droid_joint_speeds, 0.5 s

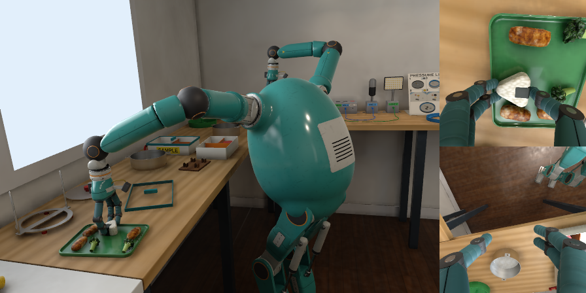R joints 21 127 9 107 -54 83 95, 398 -388 244, 8 3 -100, -34 94 0, 70, tips 0 -44 146, 12 43 147, -12 43 147. L joints 107 136 -125 74 -66 68 78, 115 762 30, -1 0 -100, -60 80 1, 46, tips 0 34 145, 12 -32 147, -12 -26 147. Torso joints 436. Base. Camera -839 1177 507, 71 -66 -26, -69 -72 -7

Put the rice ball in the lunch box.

[0.00, 0.00, 0.00, 0.00, 0.00, 0.00, 0.00, 0.45, 0.000, 0.000, 0.000, 0.000, 0.000, 0.000, 0.000, 0.000, 0.000, -0.02, 0.01, 0.04, 0.01, 0.00, 0.02, 0.01, 0.77, 0.000, -0.007, -0.002, 0.000, 0.004, 0.000, 0.000, 0.006, -0.002, 0.000, 0.000, 0.000, 0.000]
